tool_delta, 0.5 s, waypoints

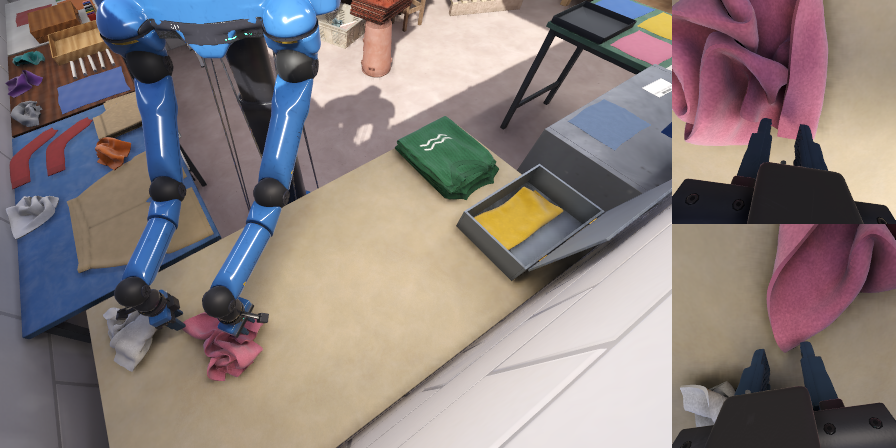R -550 936 235, 4 100 -7, 46 -8 -88, 35. L -325 927 214, -1 100 -2, 36 2 93, 27. Base. Camera 1792, -5 85 52, 100 6 0

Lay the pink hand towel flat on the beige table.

R502499538501500496500 L498500542500500498499 B500500500
